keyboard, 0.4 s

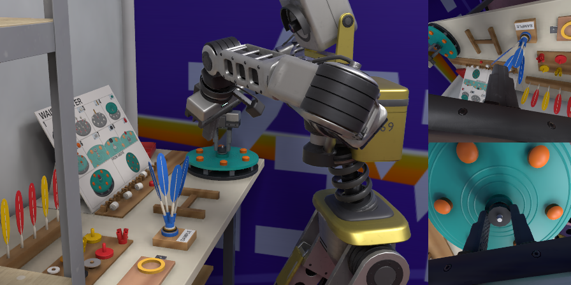R 32 508 1696, 0 100 0, 98 0 -19, 30. L -8 291 1070, -12 82 56, -71 33 -63, 0. Base. Camera 582, 0 28 96, 100 -1 0

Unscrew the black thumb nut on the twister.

R> q16 x30
